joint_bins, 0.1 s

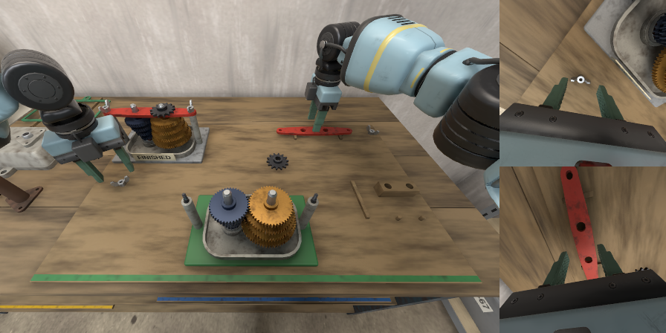R joints 130 13 -104 38 -75 88 -66, 700 -196 56, 0 1 -100, -100 -1 0, 52. L joints 131 59 -93 107 95 -92 78, 500 312 61, 0 0 -100, 49 -87 0, 54. Torso joints 318. Base. Head 0 49. Camera 220 0 396, 66 0 -75, 0 -100 0

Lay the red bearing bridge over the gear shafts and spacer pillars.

128 131 128 133 128 127 130 122 128 128 128 128 128 128 128 125 128 128 128 128 128 128
